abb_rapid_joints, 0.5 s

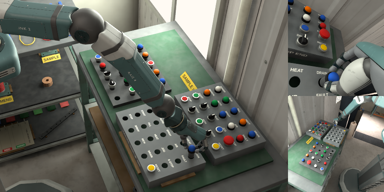R joints 45 80 66 -3 0, 550 -474 111, 0 0 -100, 70 -71 0, 22, tips 15 27 124, 21 63 126, 4 65 125. Torso joints 939. Camera -113 -1072 1276, 41 56 -72, 82 -58 2
MoveAbsJ [45.3,80.1,66.1,-3.0,0.0], vmax, fine, tool0;
g_MoveTo 21.7;
Set_thumb [15.1,27.4,124.3];
Set_index [21.4,63.3,125.8];
Set_middle [3.9,64.9,125.4];
Set_torso [938.6];

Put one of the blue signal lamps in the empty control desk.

MoveAbsJ [45.3,85.1,61.1,-3.0,0.1], vmax, fine, tool0;
g_MoveTo 6.5;
Set_thumb [15.9,35.5,122.4];
Set_index [20.4,57.3,123.6];
Set_middle [4.1,61.9,124.4];
